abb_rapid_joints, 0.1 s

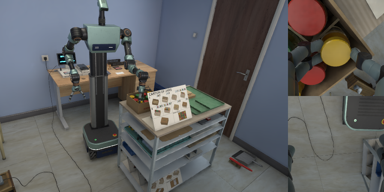R joints -52 11 113 8 -60 -90, 98 -279 801, 0 1 -100, -9 100 1, 126, tips 0 -75 146, 12 74 147, -12 74 147. L joints 34 -5 63 1 -88 145, 622 171 960, 13 -10 -99, 78 -60 17, 39, tips 0 29 145, 12 -26 146, -12 -27 146. Torso joints 886. Base. Camera 1911 -539 1751, -78 45 -45, 46 88 9
T_ROB_R: MoveAbsJ [-52.5,11.0,112.6,8.3,-59.6,-90.4], vmax, fine, tool0;
T_ROB_R: g_MoveTo 126.1;
T_ROB_R: Set_thumb [0.0,-74.9,145.6];
T_ROB_R: Set_index [11.5,73.7,146.7];
T_ROB_R: Set_middle [-11.5,73.7,146.7];
T_ROB_L: MoveAbsJ [33.7,-4.9,62.7,1.4,-88.4,144.9], vmax, fine, tool0;
T_ROB_L: g_MoveTo 38.6;
T_ROB_L: Set_thumb [0.0,29.2,144.7];
T_ROB_L: Set_index [11.5,-26.3,146.3];
T_ROB_L: Set_middle [-11.5,-26.6,146.2];
Set_torso [886.1];
Set_base [0.0,0.0,0.0];

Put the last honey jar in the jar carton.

T_ROB_R: Set_index [11.5,73.6,146.8];
T_ROB_R: Set_middle [-11.5,73.6,146.8];
T_ROB_L: MoveAbsJ [33.5,-4.8,61.5,1.5,-86.9,144.8], vmax, fine, tool0;
T_ROB_L: g_MoveTo 24.5;
T_ROB_L: Set_thumb [0.0,23.2,143.7];
T_ROB_L: Set_index [11.5,-21.3,145.3];
T_ROB_L: Set_middle [-11.5,-21.6,145.2];
